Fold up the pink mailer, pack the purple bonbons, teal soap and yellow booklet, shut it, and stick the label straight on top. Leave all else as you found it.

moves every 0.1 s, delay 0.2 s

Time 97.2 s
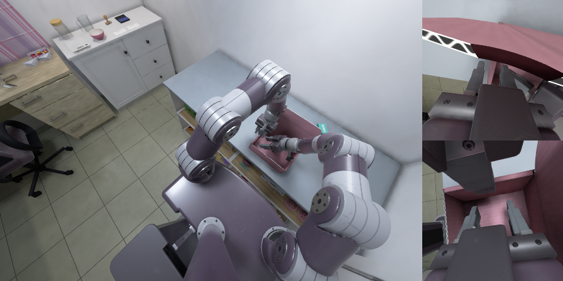C564 R578687340456578544571500571054e585583281 L567675348499600499571500429039e533562323

R525473466478516486500 L464487490
R524484468477523487497 L487496496
R523491469478528488500
R521494468480530489500
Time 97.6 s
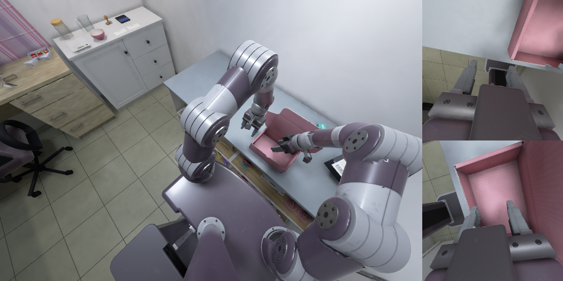C563 R589671326477594525579503561054e583561275 L549665346495600495571500429060e522551322

R519495465484533492500
R518494461487535495504
R519495459491536498500
R519496458494537500500 L500499499
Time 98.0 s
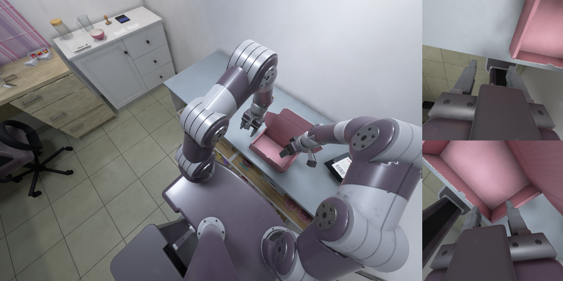C564 R597668313497600504598502521051e580555273 L548665346494600494571500429060e521551321

R519496458496537500500
R518496458496537501505
R517496459496537501500
R516497462496535501500
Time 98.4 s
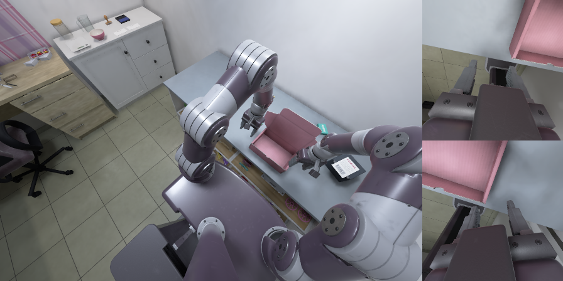C564 R605666297497600497595502469055e584551266 L548665346494600494571500429060e521551321

R510498474497523500500
hold
hold
R498500499499500500500
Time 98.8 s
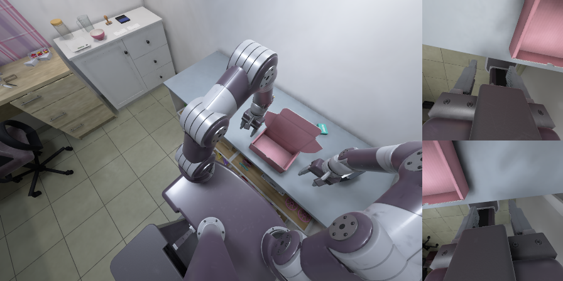C563 R612665283493600495572501430060e589549259 L548665346494600494571500429060e521551321

hold
hold
R500499499
L498499499
